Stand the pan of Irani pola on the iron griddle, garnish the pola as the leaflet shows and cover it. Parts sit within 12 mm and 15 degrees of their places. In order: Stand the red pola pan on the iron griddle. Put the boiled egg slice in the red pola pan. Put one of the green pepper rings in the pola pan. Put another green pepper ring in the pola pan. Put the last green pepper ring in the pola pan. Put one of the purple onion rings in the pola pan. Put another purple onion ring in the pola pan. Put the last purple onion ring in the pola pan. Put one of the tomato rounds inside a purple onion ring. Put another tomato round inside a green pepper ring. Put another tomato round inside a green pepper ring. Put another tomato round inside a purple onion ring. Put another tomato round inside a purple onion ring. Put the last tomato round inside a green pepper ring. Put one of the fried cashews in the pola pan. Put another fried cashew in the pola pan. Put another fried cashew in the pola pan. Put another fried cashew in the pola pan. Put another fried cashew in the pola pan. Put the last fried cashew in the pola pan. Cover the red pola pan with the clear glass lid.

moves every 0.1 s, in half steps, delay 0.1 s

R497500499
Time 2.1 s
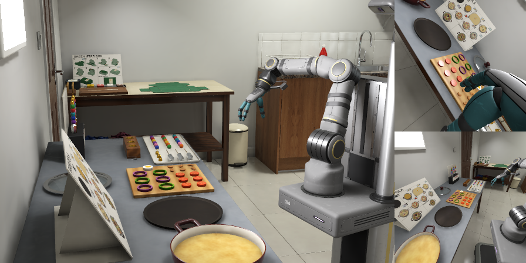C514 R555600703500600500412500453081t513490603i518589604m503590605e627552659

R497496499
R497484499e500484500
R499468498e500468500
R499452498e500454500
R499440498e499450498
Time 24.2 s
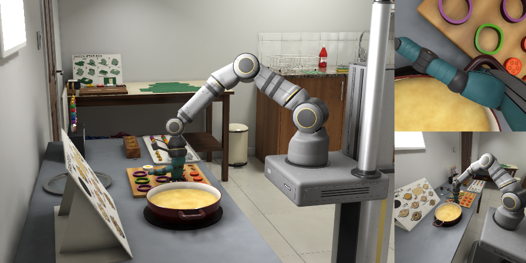C514 R484646621511565425501576565062t600502544i521574589m503579593e541545646

R501508497529500507500
R501506497536500507500
R499504498540500509500e500480440
R498502497543500510500t501501499
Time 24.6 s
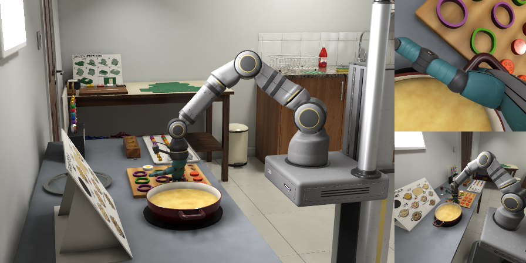C514 R483648621508579440498561579062t600502544i521574589m503579593e541542637

R501502497543500510500
R499500498544500509500
R500500500543500508500
R498498501544500509500
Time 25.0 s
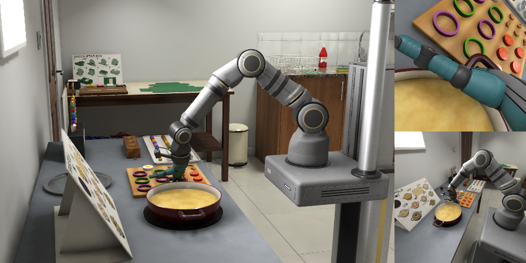C514 R483649622503593463495537593061t601503543i521574589m503579593e541540625

R499498503543500510500
R499496503543500510500
R499492507542500509500t500501500
R498484508542500509500
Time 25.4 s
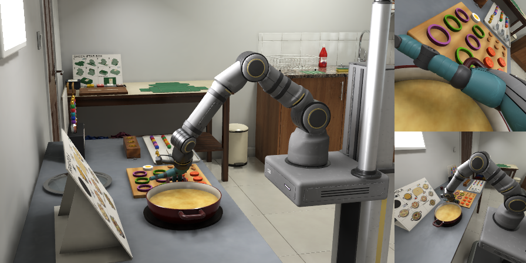C514 R483648623497599489493511599061t601503543i521574589m503578593e542542613

R497464511534500508500e510498469
R497442511525500507500
R499426510
R499424505
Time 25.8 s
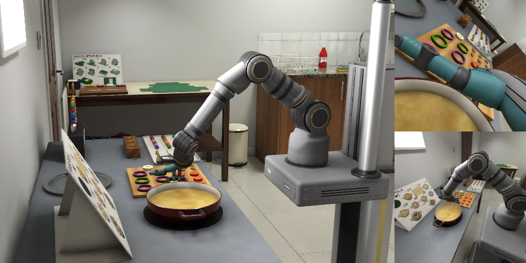C514 R482639626493600506493494600060t601504543i521574589m503579593e545539609

R499446503502500499500
hold
hold
hold
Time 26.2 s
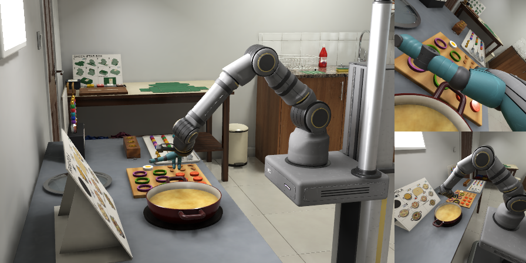C514 R482633626493600506493493600060t601504543i521574589m503579593e547536610

hold
hold
hold
R500502500
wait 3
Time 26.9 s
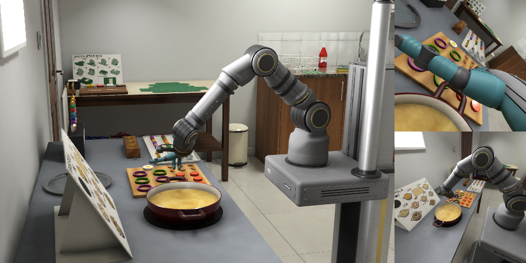C514 R482633626493600506493493600060t601504543i521574589m503579593e547536610

hold
Rt496495511i499502505m500501501
Rt479487533i498507512m500503504
Rt456484548i498513514m500505508
Rt431489548i498512510m500508511
Rt433497531i498504505m500504508
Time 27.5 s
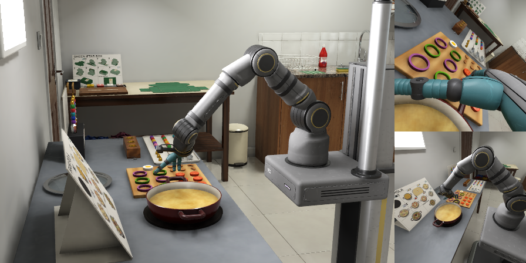C514 R482633626493600506493493600081t562487590i519588603m503585601e547536610

Rt454502514i499500502m501502504
Ri499499500m501502501
Rt491502501i500501500
R499496505500498500500t495504501i500498500m500496500
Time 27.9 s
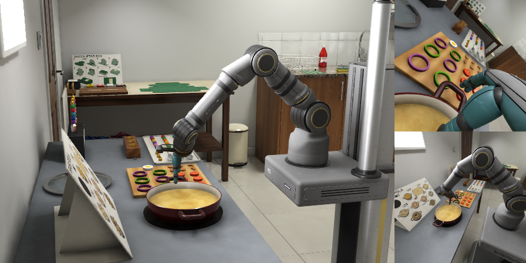C514 R482633626493600506493493600081t516489603i517587605m504589605e547536610

R492484526500490500500t497509501i500493500m500489500
R479472551499482498500t498513501i500487500m500488500
R466472582499474498500i500489500m500489500
R459482602498468497500t500508500i500495500m500495500
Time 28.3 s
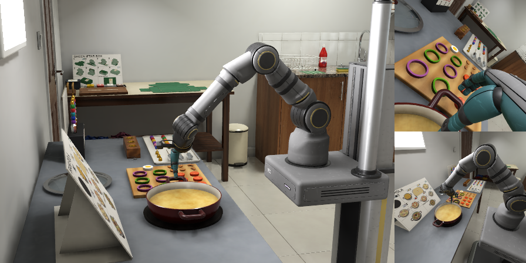C514 R480630631493600506486493599068t512498604i517577605m504579605e548535612

R454492614498464497500t500505499i500498500m500496500
R452496615498464497500t500501498i500499500m499500500
R452498615499464498500t500503501i500493500m500495500
R452500615499464498500t500501500i500499500m500499500
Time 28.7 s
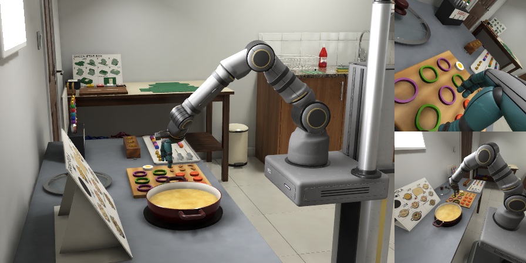C514 R471629654495600503462496592056t512505605i517572605m503574605e547534623

R452500617499464498500
R452500617499464498500
R451498616499464498500
R450500614499464498500
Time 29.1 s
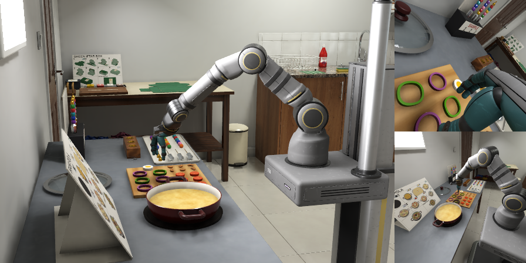C514 R464629672497600501445497583054t513506605i518572605m504573605e544537632

R451508613499464498500
R453520612499464498500
R460546599499464498500
R466566582499466498500
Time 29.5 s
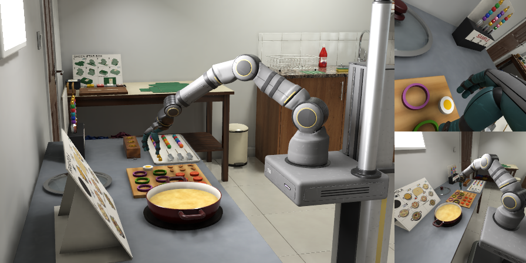C514 R454632694500600500425499567055t513506605i518573605m504573605e541550654

R479574551500472500500
R488564528500480500500
R496542509498488501500
hold
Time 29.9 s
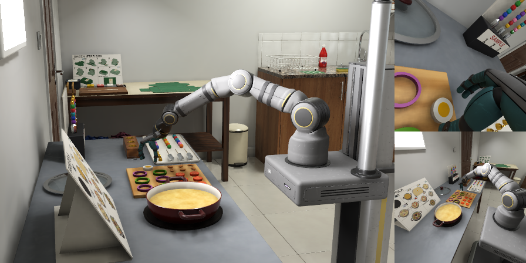C514 R451644701501600500417500555055t513506605i518573605m504573605e540563663

hold
R499500498501500502500
hold
hold
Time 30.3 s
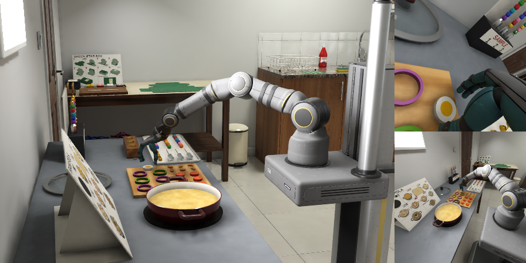C514 R451645701500600500416500555055t513506605i518573605m504573605e541563663

hold
R499502498
R499506498
R498510497
R498512497
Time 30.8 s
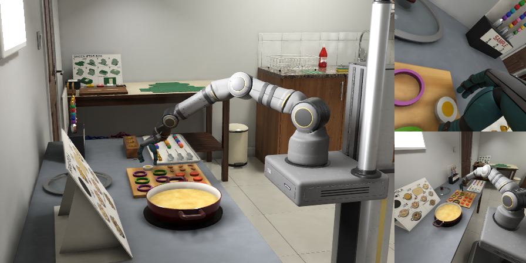C514 R451645701500600500416500555055t513506605i518573605m504573605e540564663

R499512498
R499512498499498498500
R497510499
R498510501
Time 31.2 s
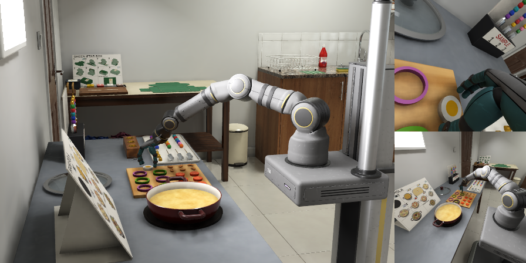C514 R451648701500600500416500554055t513506605i518573605m504573605e540566663

R500512500
R502512499
R500510500
R500510500
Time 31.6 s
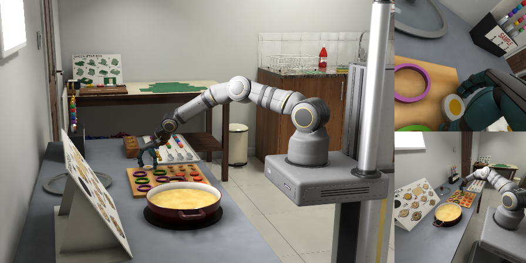C514 R451650701501600500416501554055t513506605i518573605m504573605e539567663

R500510500
R499510498
R499508498
R500498500
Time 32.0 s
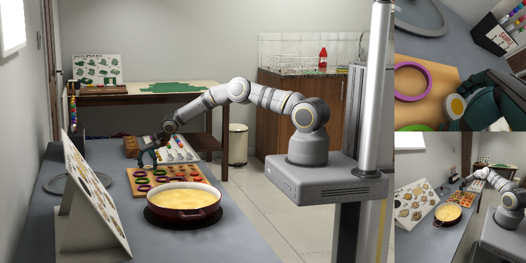C514 R451651701500600500416500554055t512505605i518573605m504572605e539568663

hold
hold
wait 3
Rt500504500i500495500m500496500
Rm500495500
